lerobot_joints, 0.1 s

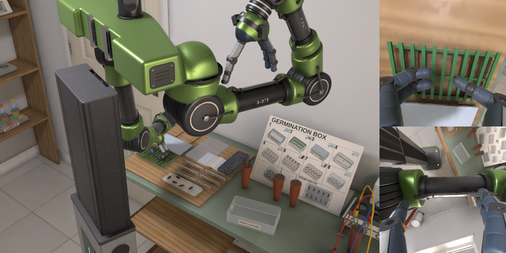R joints 4 80 131 3 109 -2, 244 -236 1645, 0 0 -100, 100 0 0, 126, tips 0 -75 146, 12 74 147, -12 74 147. L joints 38 1 75 -41 -68 -95, 350 518 872, 0 0 -100, -34 94 0, 35, tips 0 27 129, 12 -25 131, -12 -25 131. Torso joints 842. Base. Camera -431 -1021 2128, 45 71 -54, 84 -53 0
{"right_j1.pos": 3.9, "right_j2.pos": 79.9, "right_j3.pos": 131.1, "right_j4.pos": 2.7, "right_j5.pos": 109.1, "right_j6.pos": -2.1, "right_grip.pos": 100, "right_thumb_x.pos": 0.0, "right_thumb_y.pos": -74.9, "right_thumb_z.pos": 145.6, "right_index_x.pos": 11.5, "right_index_y.pos": 73.6, "right_index_z.pos": 146.7, "right_middle_x.pos": -11.5, "right_middle_y.pos": 73.6, "right_middle_z.pos": 146.7, "left_j1.pos": 38.2, "left_j2.pos": 1.5, "left_j3.pos": 75.4, "left_j4.pos": -41.3, "left_j5.pos": -68.4, "left_j6.pos": -95.3, "left_grip.pos": 28, "left_thumb_x.pos": 0.0, "left_thumb_y.pos": 26.6, "left_thumb_z.pos": 129.1, "left_index_x.pos": 11.5, "left_index_y.pos": -25.4, "left_index_z.pos": 130.6, "left_middle_x.pos": -11.5, "left_middle_y.pos": -25.4, "left_middle_z.pos": 130.5, "t1.pos": 841.7, "forward.pos": 0.0, "left.pos": 0.0, "turn_left.pos": 0.0}

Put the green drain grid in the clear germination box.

{"right_j1.pos": 3.9, "right_j2.pos": 79.9, "right_j3.pos": 131.0, "right_j4.pos": 2.6, "right_j5.pos": 109.1, "right_j6.pos": -2.1, "right_grip.pos": 100, "right_thumb_x.pos": 0.0, "right_thumb_y.pos": -74.8, "right_thumb_z.pos": 145.6, "right_index_x.pos": 11.5, "right_index_y.pos": 73.6, "right_index_z.pos": 146.8, "right_middle_x.pos": -11.5, "right_middle_y.pos": 73.6, "right_middle_z.pos": 146.8, "left_j1.pos": 38.2, "left_j2.pos": 1.5, "left_j3.pos": 75.3, "left_j4.pos": -41.3, "left_j5.pos": -68.3, "left_j6.pos": -95.2, "left_grip.pos": 22, "left_thumb_x.pos": 0.0, "left_thumb_y.pos": 22.6, "left_thumb_z.pos": 129.1, "left_index_x.pos": 11.5, "left_index_y.pos": -20.9, "left_index_z.pos": 130.6, "left_middle_x.pos": -11.5, "left_middle_y.pos": -20.9, "left_middle_z.pos": 130.5, "t1.pos": 841.6, "forward.pos": 0.2, "left.pos": -0.1, "turn_left.pos": 0.0}
